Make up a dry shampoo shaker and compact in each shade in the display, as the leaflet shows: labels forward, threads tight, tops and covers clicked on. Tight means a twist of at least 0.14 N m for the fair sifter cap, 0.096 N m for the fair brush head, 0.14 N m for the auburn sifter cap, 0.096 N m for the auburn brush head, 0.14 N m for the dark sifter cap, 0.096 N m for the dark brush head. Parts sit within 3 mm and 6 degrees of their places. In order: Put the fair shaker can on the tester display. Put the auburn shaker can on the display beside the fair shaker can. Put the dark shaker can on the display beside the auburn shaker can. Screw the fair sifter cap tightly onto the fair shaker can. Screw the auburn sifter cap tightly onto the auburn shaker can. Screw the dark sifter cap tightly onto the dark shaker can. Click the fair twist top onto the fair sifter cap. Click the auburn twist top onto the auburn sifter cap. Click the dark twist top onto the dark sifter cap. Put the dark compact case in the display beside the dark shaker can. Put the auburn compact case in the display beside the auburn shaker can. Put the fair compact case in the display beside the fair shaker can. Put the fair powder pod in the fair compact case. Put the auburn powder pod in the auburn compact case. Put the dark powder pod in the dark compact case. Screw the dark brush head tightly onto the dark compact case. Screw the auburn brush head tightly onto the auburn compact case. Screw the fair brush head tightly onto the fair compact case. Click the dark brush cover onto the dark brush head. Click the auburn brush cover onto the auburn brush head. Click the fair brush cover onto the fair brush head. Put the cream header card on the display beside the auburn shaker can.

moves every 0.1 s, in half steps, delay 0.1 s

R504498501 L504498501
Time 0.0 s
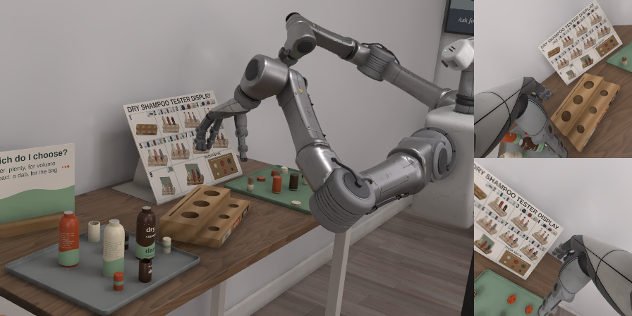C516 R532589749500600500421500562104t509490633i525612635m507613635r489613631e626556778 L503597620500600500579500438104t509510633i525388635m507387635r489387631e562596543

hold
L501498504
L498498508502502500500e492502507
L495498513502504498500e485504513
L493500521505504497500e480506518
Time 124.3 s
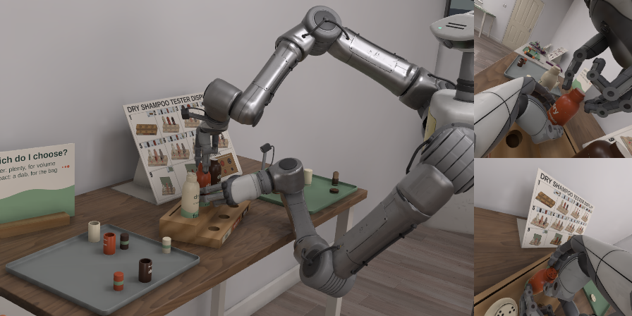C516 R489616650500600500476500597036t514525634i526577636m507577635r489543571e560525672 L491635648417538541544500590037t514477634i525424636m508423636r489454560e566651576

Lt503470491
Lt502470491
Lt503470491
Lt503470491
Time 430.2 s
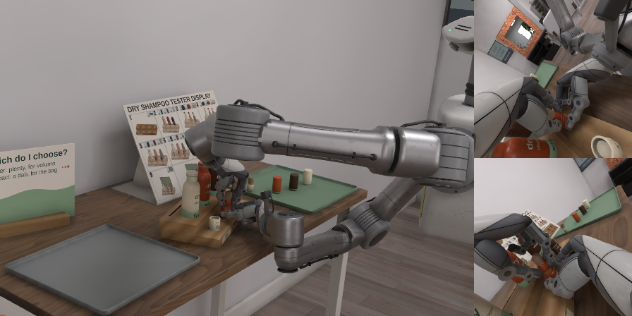C516 R507646644411526537538500593010t516533633i517568635m507549568r489546560e605653655 L507638644489596527422509439014t516466634i526437635m507434635r489457571e510564537

Rt507542480 Lt502477491i498511496m499511495r500500497
Rt507541480i507463482 L502496500498504500500t502478493i498510497m500510496r500500497
Rt507541480 L502496500498522500500t502475491i497512496m500512495r500500497
Rt507541480 L500498500500540500500t503472489i497513495m500513494r500500497
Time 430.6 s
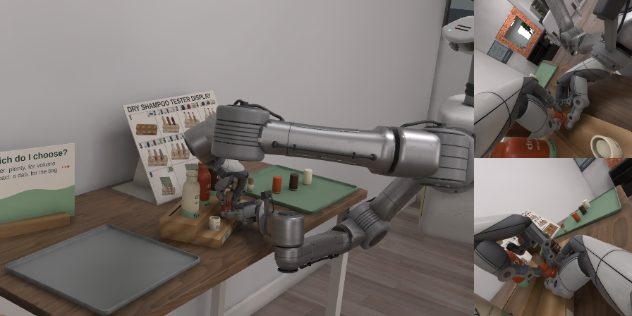C516 R507646644411526536538500593010t516533633i517568635m507549568r489546560e605653655 L507638644489596527421508440012t516464633i526437635m506435635r489456567e510564537

Rt507541480 L500498500500550500500t502476490i497513495m500512494r500499497
Rt507541480 L500498502500552500500t502473489i497515494m499514493r500499497e502528558
Rt507542480 L499498504500548500500t503471487i497516493m499516492r500499497
Rt507541480 L502496502500542502500t502472488r500499498
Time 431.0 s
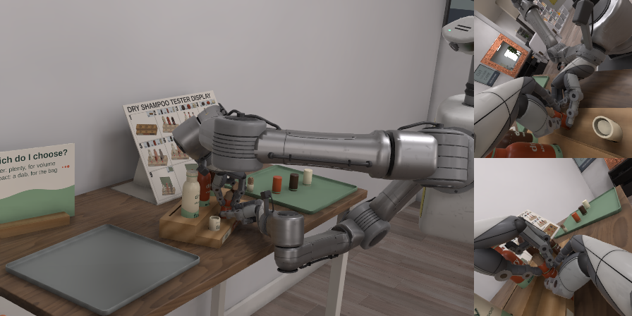C516 R507646644411526537538500592010t516533633i516568635m507549568r489546560e605653654 L506638643499596529406509467010t517462633i526437636m506435635r489456563e510571545

Rt507541480 L503498503500530502500t502473488
Rt507542480 L503496503500518500500t502474488i496516493m501517491r500498499
Rt507542480 Lt501475489
Rt507542480 Lt501475489m501516492
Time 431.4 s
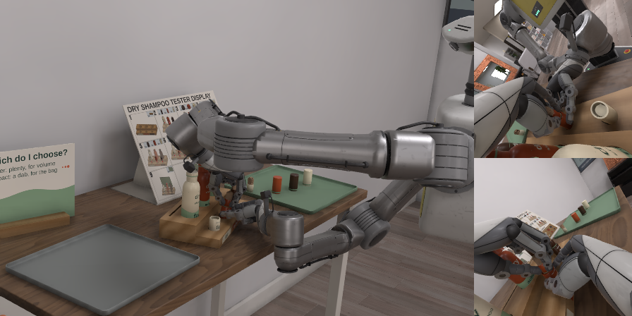C516 R507646644411526537539500592010t516532634i516568635m507549568r489546560e605653654 L506638643505596529401509488008t517460632i527437635m504434636r489454561e510573551

Rt507542480 Lt501475490
Rt507542479 L505496503500502502500t501475490
Rt507542480 Lt501475490i496517493m502518491
Rt507542480 Lt501475489m502518490
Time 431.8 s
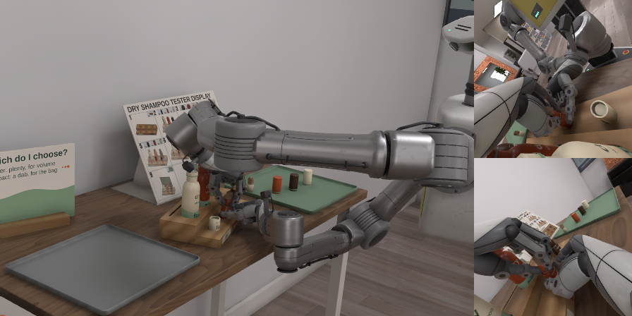C516 R507646644411526538539500592010t516532634i516568635m507549568r489546560e605653654 L506638643505596529401508488008t517460632i527437635m504434636r489453560e510573552

Rt505531488i505473489 Lt500482493i496512495m501513493
Rt501510498i501492498 Lt500495498i498503499m499504498
Rt500500499i500501500 Lt500500499i500499500m499500500
Rt500500499 Lt500501500m500499500
